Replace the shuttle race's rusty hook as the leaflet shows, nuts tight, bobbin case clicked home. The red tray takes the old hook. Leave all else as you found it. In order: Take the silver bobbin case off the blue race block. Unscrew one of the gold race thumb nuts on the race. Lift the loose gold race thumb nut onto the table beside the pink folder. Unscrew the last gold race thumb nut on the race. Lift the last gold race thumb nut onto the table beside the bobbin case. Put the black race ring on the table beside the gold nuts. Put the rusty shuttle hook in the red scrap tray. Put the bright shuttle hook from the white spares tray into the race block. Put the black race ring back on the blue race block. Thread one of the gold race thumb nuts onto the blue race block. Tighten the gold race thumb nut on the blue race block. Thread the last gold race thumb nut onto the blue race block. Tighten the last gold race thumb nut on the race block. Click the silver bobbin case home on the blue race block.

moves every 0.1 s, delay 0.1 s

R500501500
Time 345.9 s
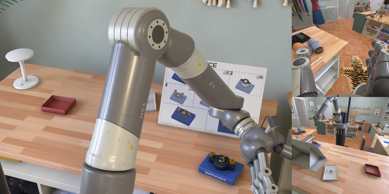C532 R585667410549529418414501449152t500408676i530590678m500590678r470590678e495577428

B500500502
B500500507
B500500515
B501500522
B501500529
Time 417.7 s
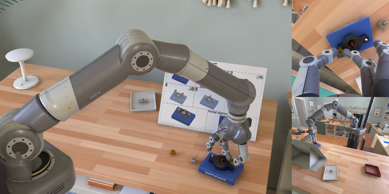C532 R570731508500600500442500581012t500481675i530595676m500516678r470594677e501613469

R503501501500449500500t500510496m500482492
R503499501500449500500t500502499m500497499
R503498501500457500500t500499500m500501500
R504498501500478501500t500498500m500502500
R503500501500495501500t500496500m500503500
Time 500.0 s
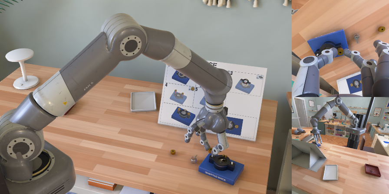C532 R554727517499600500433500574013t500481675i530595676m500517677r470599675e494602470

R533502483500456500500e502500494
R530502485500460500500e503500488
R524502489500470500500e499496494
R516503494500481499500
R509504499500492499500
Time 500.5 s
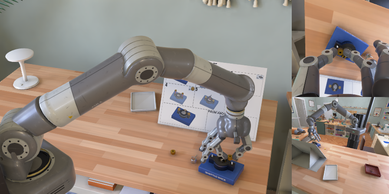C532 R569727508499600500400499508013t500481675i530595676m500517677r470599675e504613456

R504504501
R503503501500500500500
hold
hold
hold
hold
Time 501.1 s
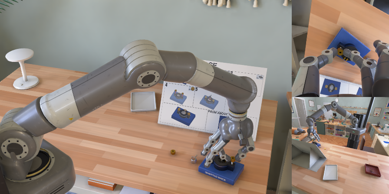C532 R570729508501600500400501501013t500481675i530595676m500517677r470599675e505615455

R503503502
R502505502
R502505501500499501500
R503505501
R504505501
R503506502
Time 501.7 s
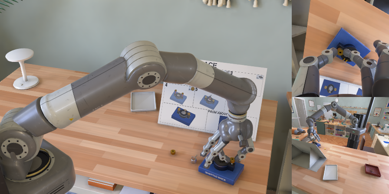C532 R570730508500600500400500500013t500481675i530595676m500517677r470599675e505616455

R503505502
hold
hold
R503502501499522500500
R503502501499544500500
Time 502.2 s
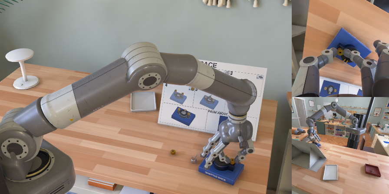C532 R570731508500600500400500505013t500480675i530595676m500517677r470599675e506616455

R503503501500552500500t500511496m500484494
R503502501500552500500
R503502501500552501500
R503503501500553501500
R503502501499553500500
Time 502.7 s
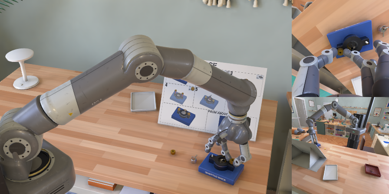C532 R570731508500600500450500587013t500480675i530595676m500517677r470599675e504614462

R503502501499554500500
R503503501500554500500
R503503501500553500500t500510496
R503503501499553501500
R503503501499554501500m500484494
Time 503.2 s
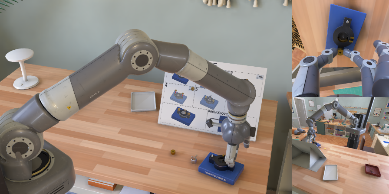C532 R570731508500600500549500587013t500480675i530595676m500517677r470599675e501613470

R503503501500554500500
R502502501500553500500
R502503501500553500500
R503503501499554500500
R503502501499554501500
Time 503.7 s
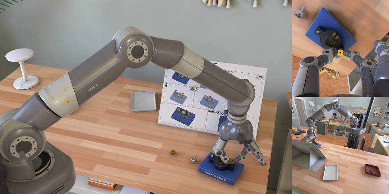C532 R570731508500600500600500501013t500481675i530595676m500517677r470599675e498613479

R503503501500554501500
R503503501500553500500
R502502501500553500500
R503503501499554500500
R503503501499554500500
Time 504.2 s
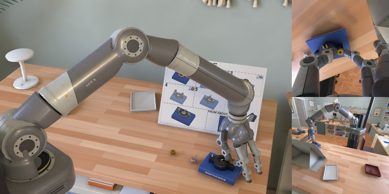C532 R570731508500600500551500414013t500480675i530595676m500517677r470599675e495616489

R503502501500554500500
R503503501500553500500
R503503501500553500500
R503503501499553500500
R503503501499554501500
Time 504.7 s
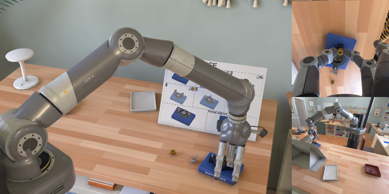C532 R570731508500600500451500413013t500480675i530595676m500517677r470599675e491621498

R503503501500554500500
R503503501500554500500
R503503501499553500500t500509497m500486495
R504501501499553500500t500504499m500494498
R503499501500552500500t500499500m500501500
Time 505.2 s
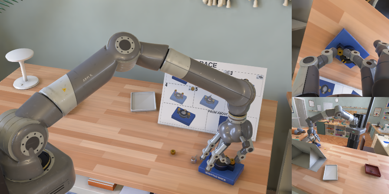C532 R570731508500600500400500498013t500480675i530595676m500517677r470599675e488628507

R503499501500535500500t500498500m500502500
R504500501499513500500t500498500m500503500
Rt500497500m500503500
R503502501
R503502501500498501500i500509496m500502500r500507496
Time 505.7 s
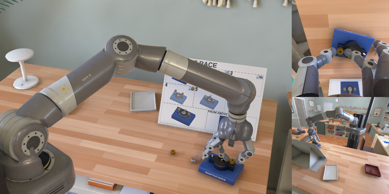C532 R570730508500600500408500540021t500476676i530595676m500521678r470599675e486632511

R503502501500482501500i500517491m500502500r500514491
R503502500500461500500t500499500i500517490r500519487
R503502501500450500500i500516489r500515490
R503502501500449500500i500514490m500501500r500512491
R503502501500449500500i500511492r500507494
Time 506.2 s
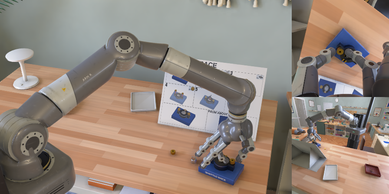C532 R570730508500600500402500481025t500475676i530616664m500523678r470619662e488628507

R503502501499449501500i500506495
R503501502499449501500r500502498
R504501501500449500500i500502498r500504496
R504502501501449500500
R503502501500449501500
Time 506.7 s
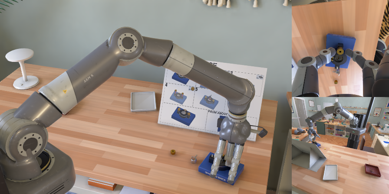C532 R570730508500600500462500407025t500475676i530622659m500523678r470622660e491621499

R503502501500450501500r500505496
R504501502500449500500
R503501501500449500500r500503497
R503502501500449500500
R503502501500449501500r500499500
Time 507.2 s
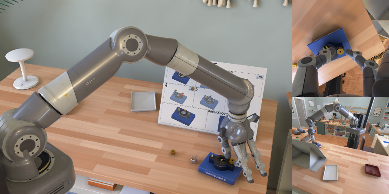C532 R570730508500600500556500417025t500475676i530622659m500523678r470625656e494616490

R503502501500450501500
R503501501500450500500
R503501501500449500500r500501500
R503502501500449501500r500500501
R504503501500450501500r500500501
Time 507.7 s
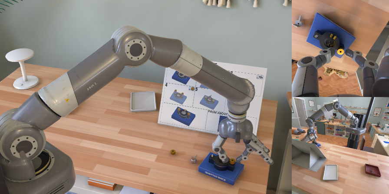C532 R570730508500600500600500502025t500475676i530623659m500523678r470626656e497613481

R504502501500450500500
R503501501500449500500
R502501501499449500500r500501499
R503502500499449500500
R504502501500449501500
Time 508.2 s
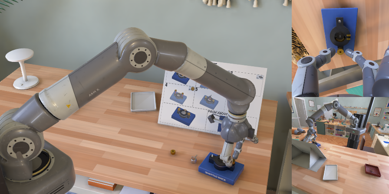C532 R570730508500600500553500585025t500475676i530623659m500523678r470623658e500612472

R504502501500449501500
R503503501500450500500
R503504502500450500500
R503504501499449501500
R503505501499449501500
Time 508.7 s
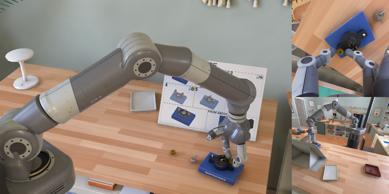C532 R570731508500600500459500591025t500475676i530623659m500523678r470623658e503613464

R503504501500449501500
R503502501500450500500t500503500i500502498m500498500
R504501501500449500500t500505500m500495500
R503502502500450501500t500505500
R504502502500467501500t500505500m500495500
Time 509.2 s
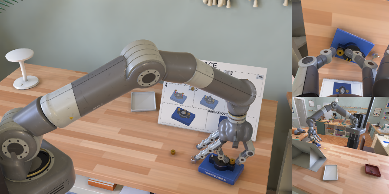C532 R570731508500600499401500515020t500478676i530622660m500521678r470623658e505616457

Rt500503499m500496499r500501499
R503501502500499500500t500507497i500499500m500489496r500498501
Rt500512495i500496503m500482492r500494505
R503501501500501500500i500493506r500492506
R503501501500518500500i500494504m500483493r500493505
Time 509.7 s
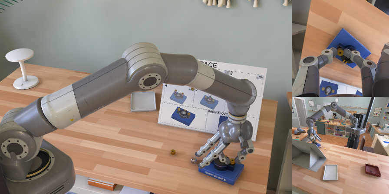C532 R570732508500600500400500496014t500480675i530616665m500517677r470616664e506617456

R503501501500539500500t500512495i500496503m500482493r500496503
R503501501500549501500t500513495i500496503r500499501
R503501501500551501500i500494504
R503501501500551500500i500497502
R503501501499551500500
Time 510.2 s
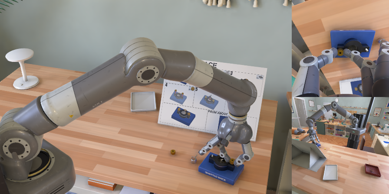C532 R570732508500600500427500568013t500481675i530607671m500517677r470609670e505615460

R503501501499551500500t500512496i500499500m500483493r500499500
R503501501500551500500
R503501501500551500500t500511496i500498501r500499500
R503501501500550500500i500495503m500484494r500495503
R503501501499550500500t500510496i500494503m500485494r500493504
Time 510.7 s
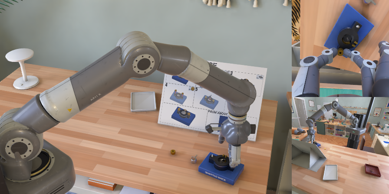C532 R570732508500600500517500599013t500481675i530605671m500517677r470607670e502613468

R503501501500551501500i500496502
R503501501500551501500i500497501m500485494
R503501501499551500500t500509497i500497501r500497501
R503501501499551500500i500497501m500486495
R503501501500550500500i500496502r500497501
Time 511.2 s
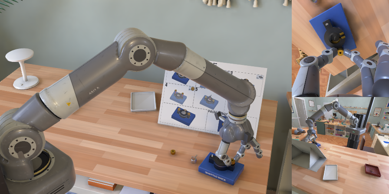C532 R570732508500600500592500540013t500481676i530598675m500517678r470599675e499613476

R503502501500551500500r500496501
R503502501499551500500
R503502501499550500500t500508497m500487495r500498501
R503502501500550500500m500488495
R503502501500551500500
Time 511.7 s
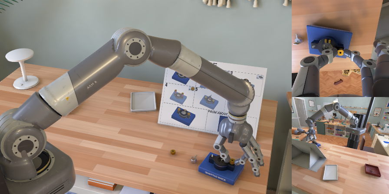C532 R570732508500600500584500446014t500481676i530595677m500518678r470595676e496615485

R503502501500551500500
R503502501499551500500
R503502501499551500500
R503502501500551500500
R503502501500550500500
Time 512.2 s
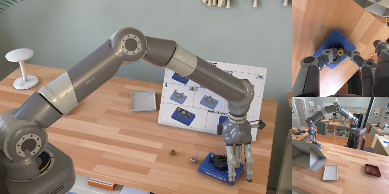C532 R570732508500600500500500400014t500481676i530595677m500518678r470595676e493618494

R503502501499551500500m500486495
R503502501499551500500
R503501501500551500500
R503502501500550500500
R503502501499550501500
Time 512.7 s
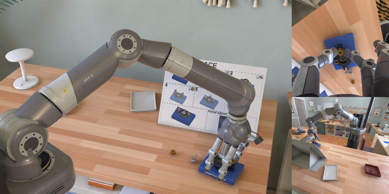C532 R570732508500600500417500445014t500481676i530595677m500517678r470595676e490624502

R503501501499551501500m500489496
R503500501500551500500t500503499m500496499
R503498501500549499500t500499500m500501500
R503498501499533500500t500498500m500502500
Rt500497500m500503500
